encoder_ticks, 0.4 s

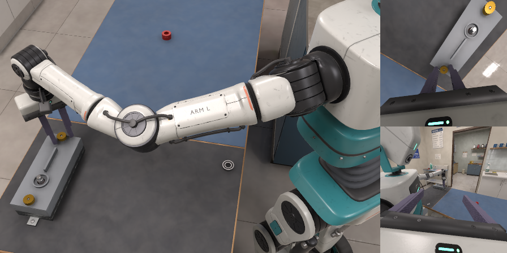R joints 21 47 37 130 -45 89 -5, 275 -197 428, 16 97 -19, 97 -19 -16, 128. L joints 46 67 -25 52 -117 98 158, 414 672 76, 0 0 -100, -7 100 0, 34. Torso joints 403. Base. Camera -312 654 883, 57 -29 -77, -46 -89 0
2293,2583,2473,3527,1535,3064,1989,128,2571,2813,1769,2641,716,3164,3843,34,403,0,0,2048

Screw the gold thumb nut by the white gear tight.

2292,2583,2473,3527,1535,3064,1989,128,2568,2809,1782,2639,706,3167,3902,12,403,0,0,2048
